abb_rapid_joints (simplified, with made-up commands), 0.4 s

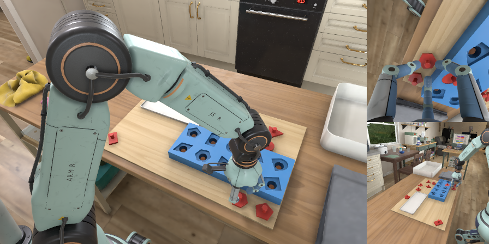R joints 41 12 119 11 41 -48, 290 -261 863, 0 0 -100, 100 -1 0, 35, tips 0 -25 146, 22 13 147, -22 13 146. Torso joints 172. Base. Camera -78 -353 1526, 57 40 -71, 50 -86 -8
MoveAbsJ [40.6,12.3,119.1,11.0,40.9,-48.0], v10, fine, tool0;
g_MoveTo 35.2;
Set_thumb [0.0,-25.3,146.2];
Set_index [22.2,12.9,146.5];
Set_middle [-22.3,13.1,146.3];
Set_torso [172.0];
Set_base [0.0,0.0,0.0];

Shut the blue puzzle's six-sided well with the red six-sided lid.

MoveAbsJ [40.6,12.9,119.4,11.2,40.0,-47.8], v10, fine, tool0;
g_MoveTo 29.2;
Set_thumb [0.0,-21.3,146.2];
Set_index [18.2,10.9,146.5];
Set_middle [-18.3,11.1,146.3];
Set_base [-0.1,-0.1,0.0];
